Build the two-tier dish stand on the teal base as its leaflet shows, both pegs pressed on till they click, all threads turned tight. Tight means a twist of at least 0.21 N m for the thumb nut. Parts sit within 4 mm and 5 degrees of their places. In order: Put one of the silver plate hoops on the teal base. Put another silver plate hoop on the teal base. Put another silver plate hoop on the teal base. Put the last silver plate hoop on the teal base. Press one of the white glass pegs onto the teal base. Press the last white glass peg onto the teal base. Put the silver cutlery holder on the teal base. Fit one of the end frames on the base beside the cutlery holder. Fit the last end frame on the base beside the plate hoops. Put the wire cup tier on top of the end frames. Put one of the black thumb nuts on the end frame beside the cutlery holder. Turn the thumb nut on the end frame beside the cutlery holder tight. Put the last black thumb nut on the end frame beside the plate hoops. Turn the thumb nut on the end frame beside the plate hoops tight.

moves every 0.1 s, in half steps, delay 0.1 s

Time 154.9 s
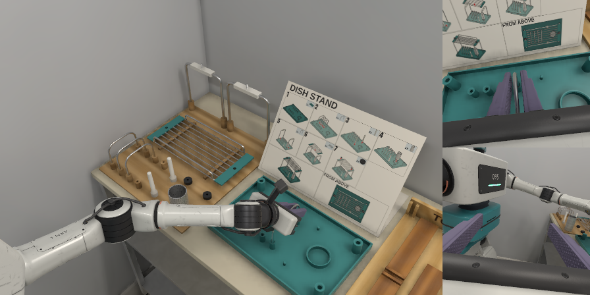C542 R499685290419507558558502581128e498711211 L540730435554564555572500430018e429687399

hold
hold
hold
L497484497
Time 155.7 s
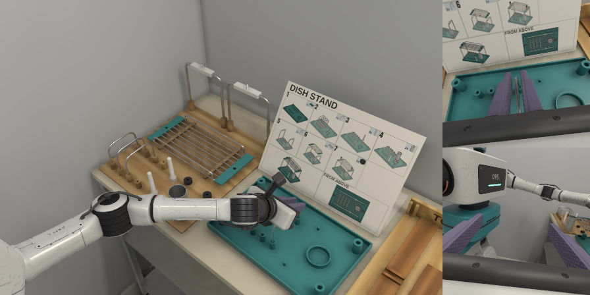C542 R499685290419507558558502581128e498711211 L538720434554564555571500430018e428684401

L445444526
L426466545
L414480555
L408488560498498499500
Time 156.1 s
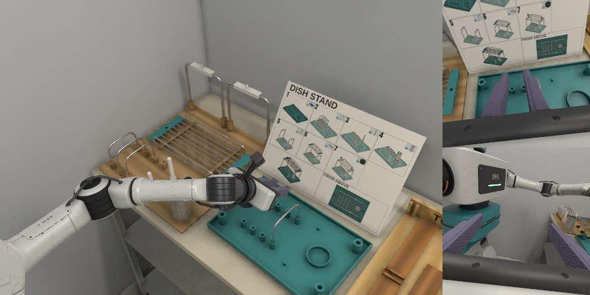C542 R499685290419507558558502581128e498711211 L524710440554564555572500430029e417681411

L407490562
L407496562
L409496562
L410496560499498502500
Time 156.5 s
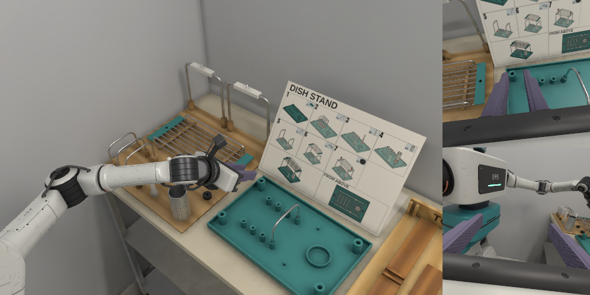C542 R499685290419507558558502581128e498711211 L504708453554564555572500431029e397681421

L410498560e414492517
L408500560500498500500e411488512
L408500560
L410502560500498500500
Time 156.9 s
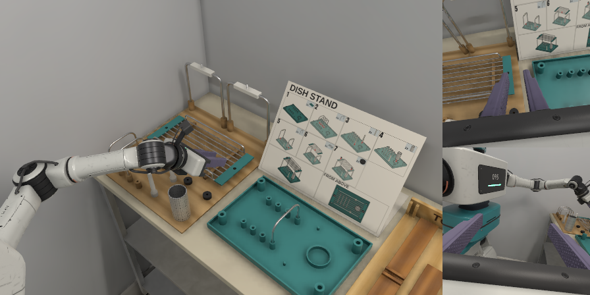C542 R499685290419507558558502581128e498711211 L483707466553563556573500432029e377680424

L410504560
L411506558
L410508560500498500500
L410512560
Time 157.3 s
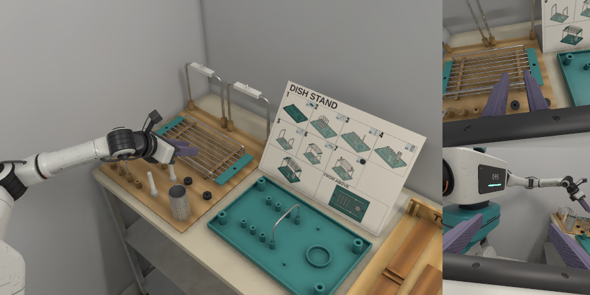C542 R499685290419507558558502581128e498711211 L463708479553563557573500432029e358678423

L411518558
L411520558
L411522558500498500500
L416524554
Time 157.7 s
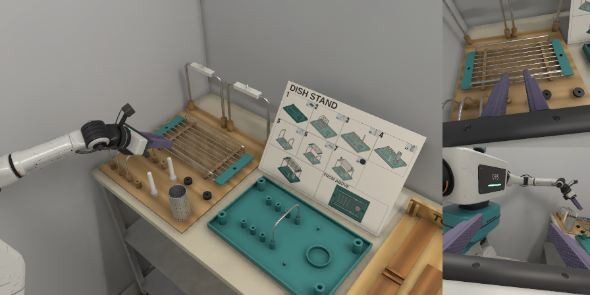C542 R499685290419507558558502581128e498711211 L443712493552563557574500433029e343676419

L427524547
L446520535
L465514522
L484506511
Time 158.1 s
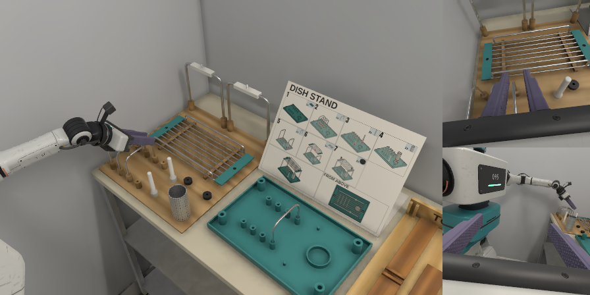C542 R499685290419507558558502581128e498711211 L429717502552563557574500433029e336674415

hold
hold
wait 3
L503500499
hold
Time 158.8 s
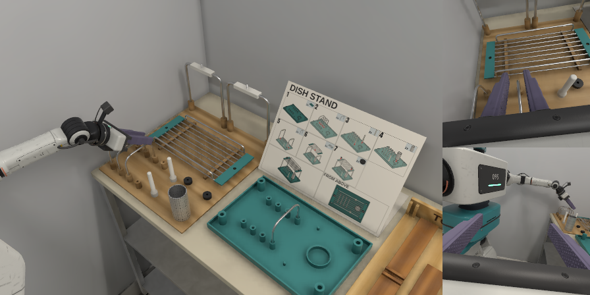C542 R499685290419507558558502581128e498711211 L427717502552563558574500433029e335674415

hold
hold
L501514503
L504528506
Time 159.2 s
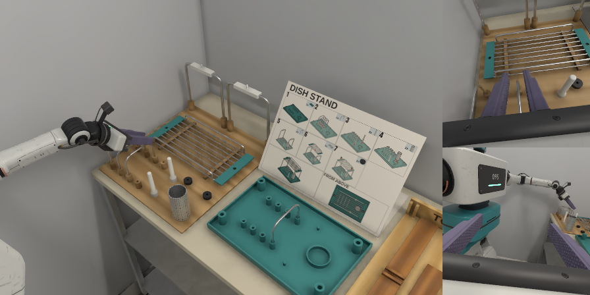C542 R499685290419507558558502581128e498711211 L428717502552563558574500433029e335674415

L506544508
L507550511502500501500
L508546509
L506536506
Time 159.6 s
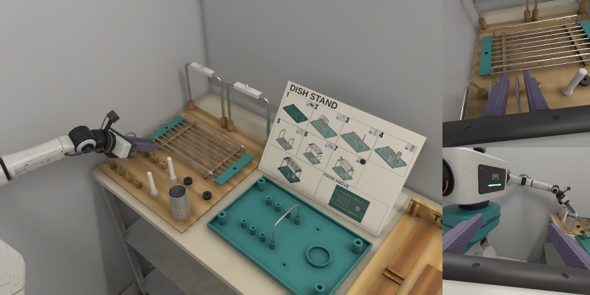C542 R499685290419507558558502581128e498711211 L429727504552563558574500433029e337675416

L503522503
L501510503
hold
hold
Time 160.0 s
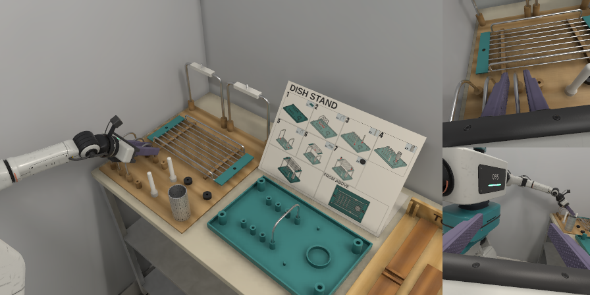C542 R499685290419507558558502581128e498711211 L430731505552563558574500433029e339677417

L500500500500500500472
hold
hold
hold
hold
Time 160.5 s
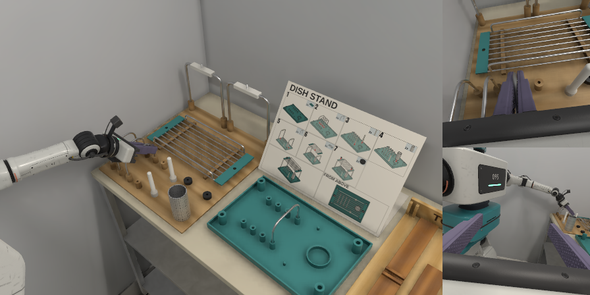C542 R499685290419507558558502581128e498711211 L430731505552563558574500433006e339677417

hold
L500498500
L500484500
L500468500
L500456500
L503452497
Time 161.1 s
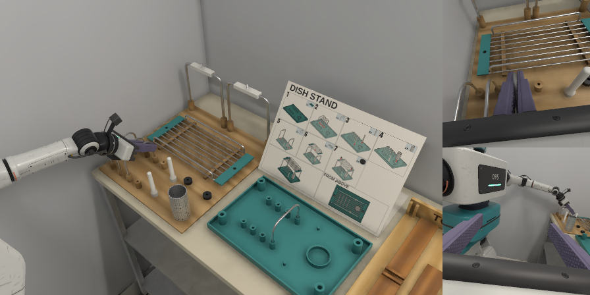C542 R499685290419507558558502581128e498711211 L430728505552563558574500433006e339676417

L519450487
L537448477500502500500
L556442466
L569436458e534496518
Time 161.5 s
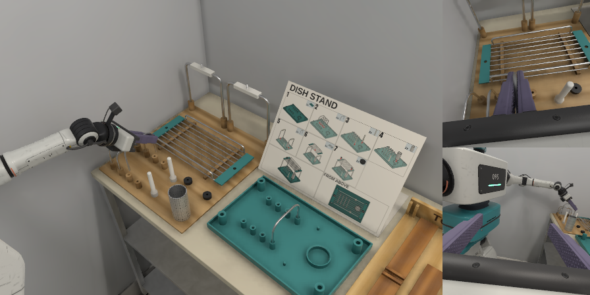C542 R499685290419507558558502581128e498711211 L434717502552563558574500433006e340676417

L569438458
L561442464
L545458473
L529472482
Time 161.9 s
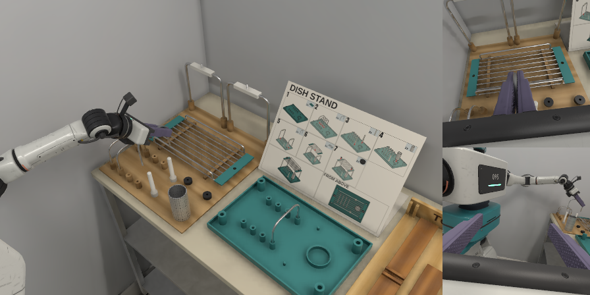C542 R499685290419507558558502581128e498711211 L449703494552563558574501433006e348675421

L514488490
hold
L500500500
hold
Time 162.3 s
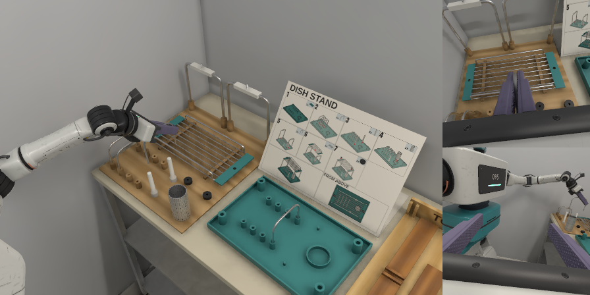C542 R499685290419507558558502581128e498711211 L453700491552563558574500433006e351675422

hold
hold
L497500501
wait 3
L513498494
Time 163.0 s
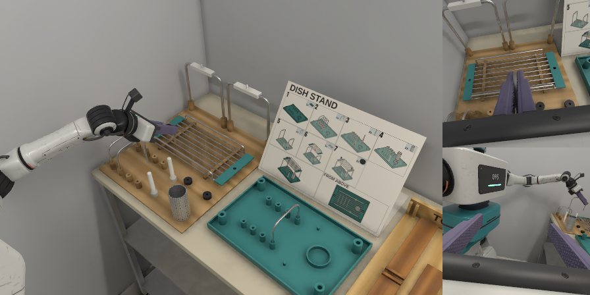C542 R499685290419507558558502581128e498711211 L452700491552563558574500433006e351675422

L527496482
L548494470
L565494459
L577498452500502500500
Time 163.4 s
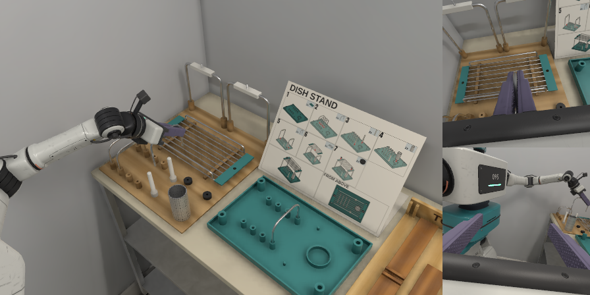C542 R499685290419507558558502581128e498711211 L460699487552563557574500433006e355676423

L583500448
L585502449
L586506447
L584510446500502500500
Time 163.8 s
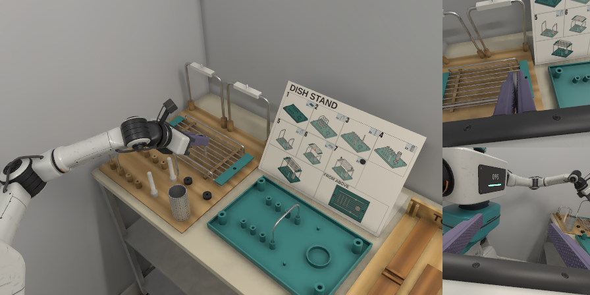C542 R499685290419507558558502581128e498711211 L479699475553563557573500432006e370677425

L583514448
L583516448e575500490
L583520448500502500500
L583522448
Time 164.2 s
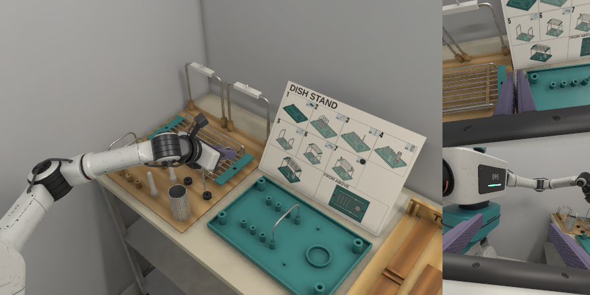C542 R499686290419507558558502581128e498711211 L498702464553563556573500431006e387678423

L581528447
L581532449
L580534451
L577536452
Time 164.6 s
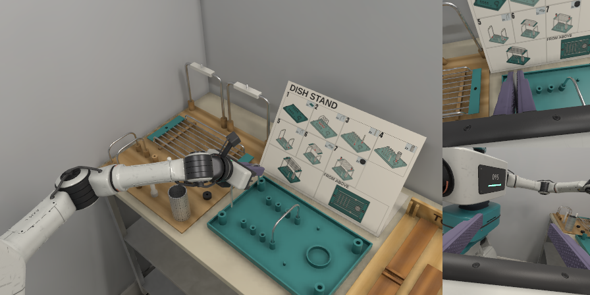C542 R499685290419507558558502581128e498711211 L516709453553564556572500431006e404680418

L573540453500502500500
L560540461
L544536470
L527532484
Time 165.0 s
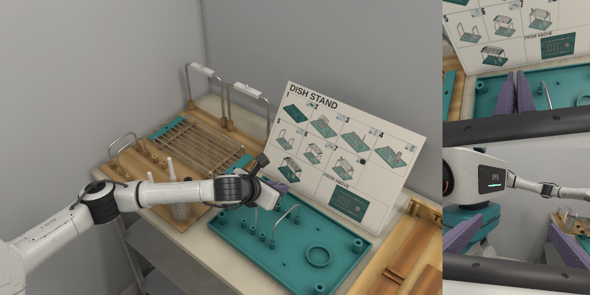C542 R499685290419507558558502581128e498711211 L531718443553564556572500430006e419683409

L511526493
L503514499
hold
hold
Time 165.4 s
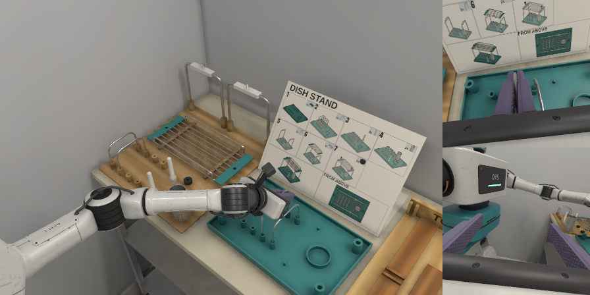C542 R499685290419507558558502581128e498711211 L534722442554563555572500430006e422685406

hold
L500502500
L501506498
L501510498
L500512500
L500512500
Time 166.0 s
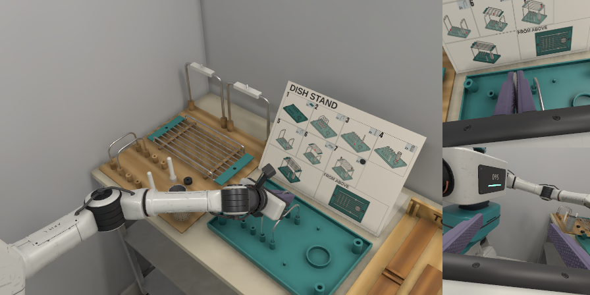C542 R499685290419507558558502581128e498711211 L534723442554564555572500430006e422686406

L500510500
L500512500
L500510500
L500510500
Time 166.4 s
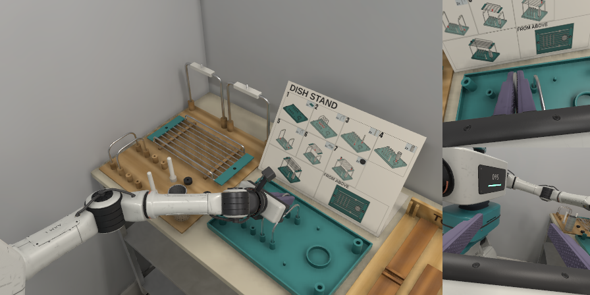C542 R499685290419507558558502581128e498711211 L534726442554563555572500430006e422687406

L500512500
L500512500
L500512500
L500510500500502500512
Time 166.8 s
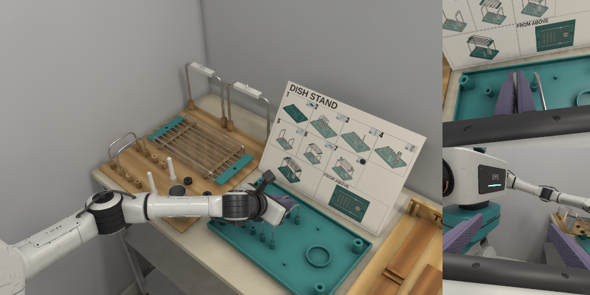C542 R499685290419507558558502581128e498711211 L534729442554564555572500430006e422688405

L500506500
hold
hold
hold
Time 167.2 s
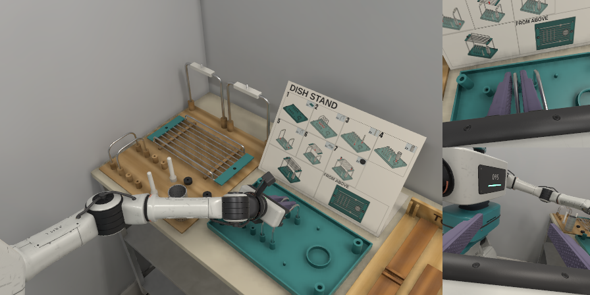C542 R499685290419507558558502581128e498711211 L534730442554564555571500430018e422689405

hold
hold
hold
L497484497
